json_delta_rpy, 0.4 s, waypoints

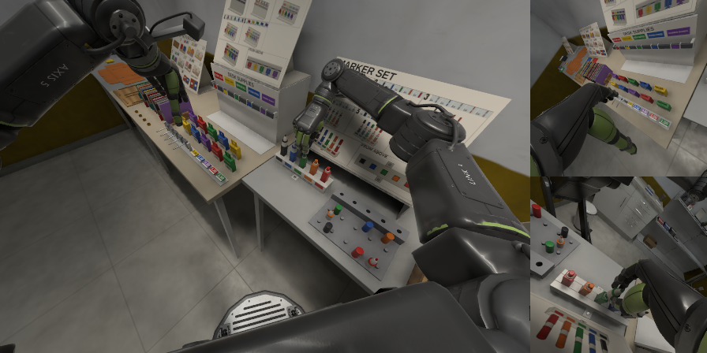R 533 -258 134, 0 0 -100, -53 85 0, 13, tips 15 32 124, 24 60 125, 6 59 125, -10 43 56, -22 41 51. L 555 99 300, 0 0 -100, -100 0 0, 96, tips 15 12 123, 21 -106 124, 4 -106 125, -13 -107 122, -28 -104 102. Base. Camera 100 -17 523, 64 -14 -76, -21 -98 0

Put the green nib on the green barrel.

{"right": {"position": {"x": 0.8, "y": -0.5, "z": -9.8}, "rotation": {"roll": 1.1, "pitch": -0.4, "yaw": 0.0}, "grip": 0.00, "thumb": {"thumb_x": 1.4, "thumb_y": 14.8, "thumb_z": -5.0}, "index": {"index_x": -1.2, "index_y": -6.6, "index_z": -2.1}, "middle": {"middle_x": -0.2, "middle_y": -7.4, "middle_z": -3.4}, "ring": {"ring_x": -0.1, "ring_y": 0.3, "ring_z": -0.2}, "little": {"little_x": 0.4, "little_y": 0.0, "little_z": 0.0}}, "left": {"position": {"x": -0.1, "y": -0.3, "z": 0.0}, "rotation": {"roll": 0.0, "pitch": -0.1, "yaw": 0.0}}}
